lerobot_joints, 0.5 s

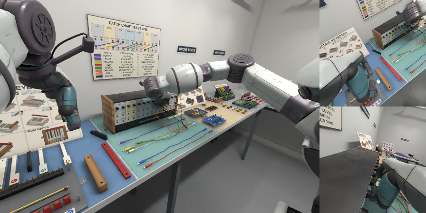R joints 149 19 -119 86 72 -108 154, 881 -157 104, 34 -23 -91, -2 -97 23, 3, tips 20 42 132, 27 74 136, 9 56 79. L joints 147 77 -83 111 101 -87 31, 628 383 237, -23 -13 -96, -96 17 21, 8, tips 24 -38 133, 26 -79 135, 9 -55 93. Torso joints 279. Base. Camera 226 441 450, 70 -62 -36, -64 -76 7
{"right_j1.pos": 148.7, "right_j2.pos": 18.9, "right_j3.pos": -118.7, "right_j4.pos": 86.1, "right_j5.pos": 72.4, "right_j6.pos": -107.6, "right_j7.pos": 153.7, "right_grip.pos": 2, "right_thumb_x.pos": 20.4, "right_thumb_y.pos": 41.7, "right_thumb_z.pos": 132.4, "right_index_x.pos": 26.6, "right_index_y.pos": 73.9, "right_index_z.pos": 136.1, "right_middle_x.pos": 8.8, "right_middle_y.pos": 55.6, "right_middle_z.pos": 79.4, "left_j1.pos": 146.8, "left_j2.pos": 77.2, "left_j3.pos": -83.0, "left_j4.pos": 111.2, "left_j5.pos": 100.7, "left_j6.pos": -87.1, "left_j7.pos": 31.1, "left_grip.pos": 7, "left_thumb_x.pos": 23.9, "left_thumb_y.pos": -37.8, "left_thumb_z.pos": 132.9, "left_index_x.pos": 26.1, "left_index_y.pos": -78.7, "left_index_z.pos": 135.2, "left_middle_x.pos": 8.8, "left_middle_y.pos": -54.6, "left_middle_z.pos": 92.8, "t1.pos": 279.0, "forward.pos": 0.0, "left.pos": 0.0, "turn_left.pos": 0.0}

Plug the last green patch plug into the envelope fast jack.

{"right_j1.pos": 154.9, "right_j2.pos": 25.8, "right_j3.pos": -114.1, "right_j4.pos": 103.8, "right_j5.pos": 77.3, "right_j6.pos": -109.8, "right_j7.pos": 158.7, "right_grip.pos": 7, "right_thumb_x.pos": 23.7, "right_thumb_y.pos": 37.9, "right_thumb_z.pos": 133.1, "right_index_x.pos": 25.9, "right_index_y.pos": 78.7, "right_index_z.pos": 135.3, "right_middle_x.pos": 8.8, "right_middle_y.pos": 54.8, "right_middle_z.pos": 92.0, "left_j1.pos": 146.6, "left_j2.pos": 77.2, "left_j3.pos": -83.1, "left_j4.pos": 111.3, "left_j5.pos": 100.6, "left_j6.pos": -86.9, "left_j7.pos": 31.0, "left_grip.pos": 7, "left_thumb_x.pos": 23.9, "left_thumb_y.pos": -37.9, "left_thumb_z.pos": 132.9, "left_index_x.pos": 25.6, "left_index_y.pos": -79.5, "left_index_z.pos": 135.4, "left_middle_x.pos": 8.8, "left_middle_y.pos": -54.6, "left_middle_z.pos": 92.9, "t1.pos": 280.6, "forward.pos": -0.1, "left.pos": 0.0, "turn_left.pos": 0.0}
